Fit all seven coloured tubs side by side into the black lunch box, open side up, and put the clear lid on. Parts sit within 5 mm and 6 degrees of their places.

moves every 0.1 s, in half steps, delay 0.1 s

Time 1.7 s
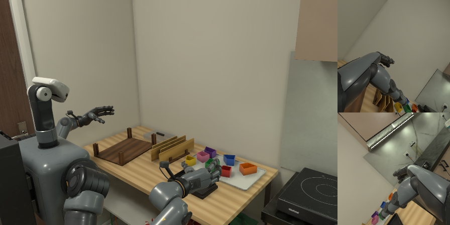C518 R521626469513510599599492487096t517487622i529606624m506607625r482607621e434666371 L409623607597509478477532408096t517513622i529394624m506393625r482393621e334685529

hold
R500494500 L500494500
R500482500e500482500 L500480500e500482500
R500464500e500464500 L500464500e500464500
R500452500e502456499 L500452500e499454503
R500448500e507458500 L499448498e499454506
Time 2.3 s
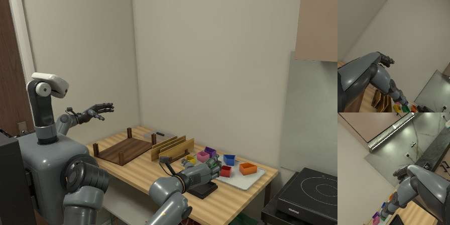C518 R521621469513510599599492487096t517487622i529606624m506607625r482607621e434662371 L409617607597509478477532408096t517513622i529394624m506393625r482393621e334681529

R500452500e504458499 L500452500e499456503
R500458500e500458500 L500458500e500458500
R500466500e493458500 L500468500e501462494
R500482500e488468500 L500482500e501472490
L500494500
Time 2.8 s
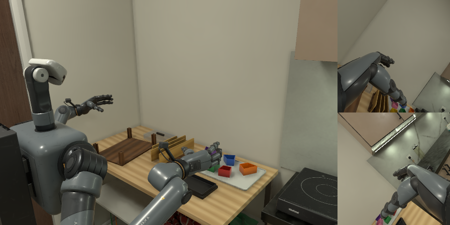C518 R521610469513510599599492487096t517487622i529606624m506607625r482607621e435651371 L408606607597509478477532408096t517513622i529394624m506393625r482393621e334669529

hold
hold
R500498500
hold
B504500500
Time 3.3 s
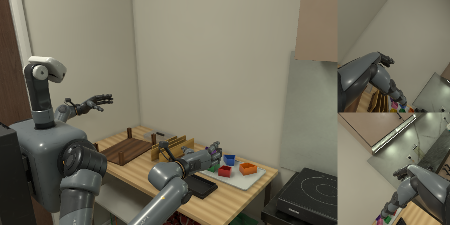C518 R521610469513510599599492487096t517487622i529606624m506607625r482607621e434649371 L409606607597509478477532408096t517513622i529394624m506393625r482393621e334668529

B514500500
B528500499
B541500499
B551500499
B557500499
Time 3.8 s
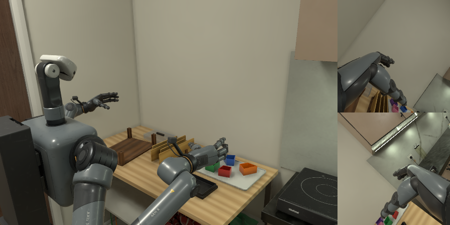C518 R530609478514510599599492487096t517487622i529606624m506607625r482607621e441649379 L418606617597509478477532408096t517513622i529394624m506393625r482393621e341668537

B562500499
B562500499
B558500499
B551500499
B542500499
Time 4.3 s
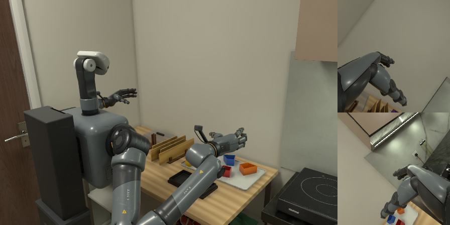C518 R553610502514510599599492487096t517487622i529606624m506607625r482607621e462649403 L441606641597509478476532408096t517513622i529394624m506393625r482393621e363668560

B531500499
B517500499
hold
hold
hold
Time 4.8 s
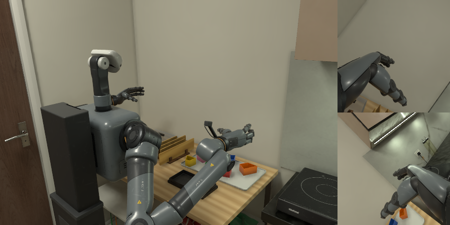C518 R560610510514510598599492487096t517487622i529606624m506607625r482607621e472649413 L449606649597509477476532408096t517513622i529394623m506393625r482393621e373668571

hold
hold
hold
hold
hold
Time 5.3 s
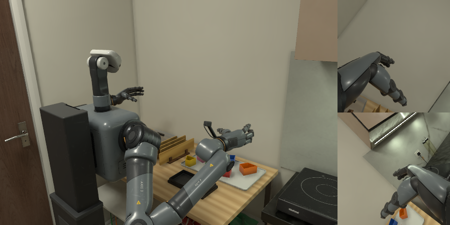C518 R560610510514510598599492487096t517487622i529606624m506607625r482607621e471649412 L448606649597509477476532408096t517513622i529394624m506393625r482393621e373668571

E493504
E474516
E455527
E450530
E464522
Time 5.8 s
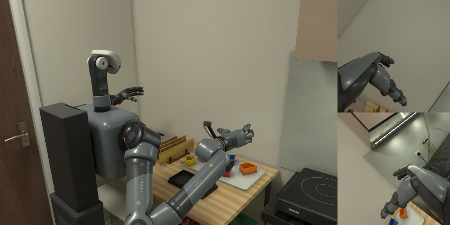C518 R560610510514510598599492487096t517487622i529606624m506607625r482607621e471649412 L448606649597509477476532408096t517513622i529394623m506393625r482393621e373668571

hold
hold
hold
hold
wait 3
Rr500498500
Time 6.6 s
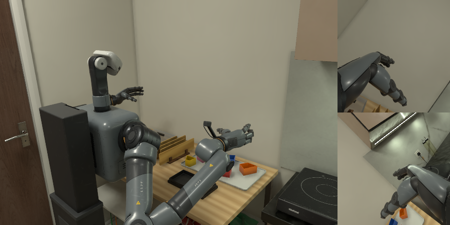C518 R560610510514510598599492487096t517487622i529606624m506607625r482607621e471649412 L448606648597509477476532408096t517513622i529394623m506393625r482393621e373668571

Rr502475501
Rr505446485
Rr504442459
Rr502463447
Rr500487466
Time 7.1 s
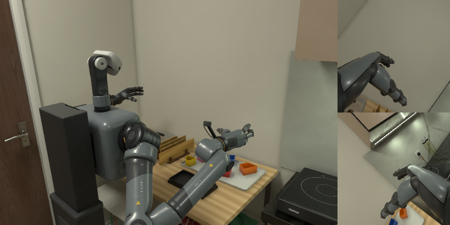C518 R560610510514510598599492487096t517487622i529606624m506607625r487545593e471649412 L448606648597509477476532408096t517513622i529394623m506393625r482393621e373668571

Rr500498488
Rr500500495
hold
R499496504504498501500
R494488511514496506500e507504504
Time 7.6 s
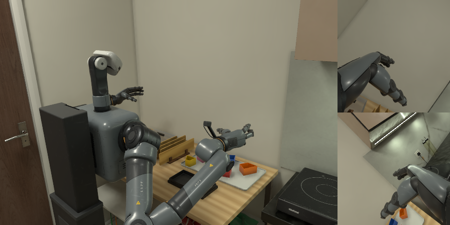C518 R560609510514510599599492487096t517487622i529606624m506607625r487540567e471649412 L448606648597509477476532408096t517513622i529394623m506393625r482393621e373668571

R489476520526492511500e514506506
R483462528538486518500e520508508
R481450534550480526500e528512514
R481442537561474535500e534514517
R479434536570470543500e540516519
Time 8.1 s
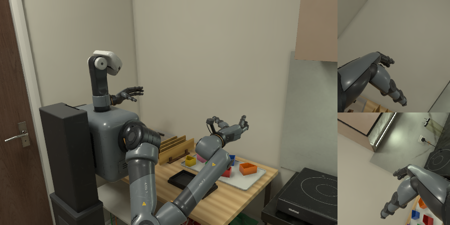C518 R555599516502477597599511500096t517487622i529606623m506607625r487540567e476651414 L448606648597509478476532408096t517513622i529394623m506393625r482393621e373668571

R481430531577464553500e546516522
R485432530583458561500e551516528
R495438526586454573500e556516532
R505448524586448581500e557514536
R514464528586442590500
